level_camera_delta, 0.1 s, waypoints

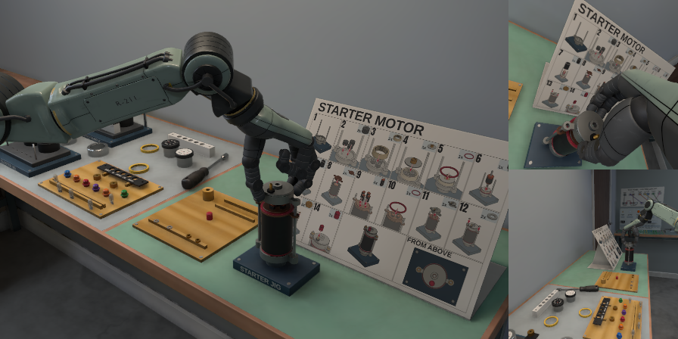R 36 409 800, 0 100 -1, 90 0 44, 48, tips 18 22 149, 31 89 150, 9 90 150, -14 52 67. Base. Camera 580, 0 42 91, 100 1 0

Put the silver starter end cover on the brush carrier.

R499505500499500500486t502519496i499490498m500491497r500500500 B500500500
